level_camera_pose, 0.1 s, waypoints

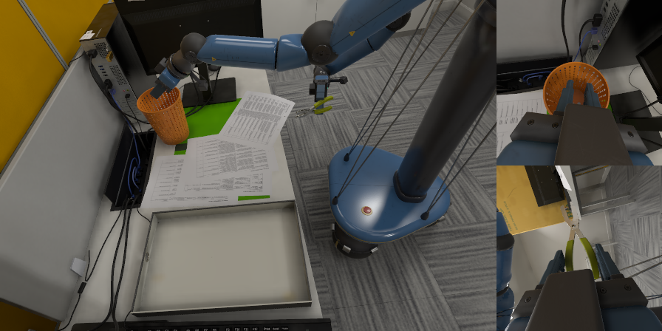R 196 694 857, -21 1 -98, 5 100 0, 60. L -343 488 742, -74 64 20, 26 0 96, 23. Base. Camera 1436, -9 76 64, 99 11 0
R549673464479501402505600500060 L414622436426564520526500596023 B500500500

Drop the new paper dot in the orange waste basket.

R549673464479501402505600500059 L414622436427565520527500596036
